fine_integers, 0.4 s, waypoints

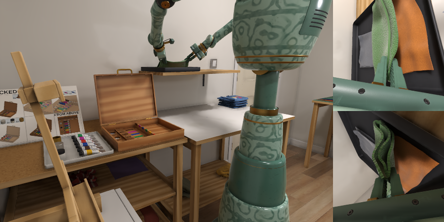R 628 -37 415, 52 59 -62, -62 -23 -75, 9. L 629 152 411, 47 -63 -62, -61 28 -74, 9. Base. Camera -522 945 397, 80 -56 -23, -57 -82 0
62764,-3743,41536,-19469,11143,-2221,877,62904,15167,41058,-12544,24064,-12947,865,0,0,0

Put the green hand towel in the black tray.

61662,-3676,40618,-19438,11115,-2251,751,61756,15193,40181,-12192,23786,-13058,751,32,4,1
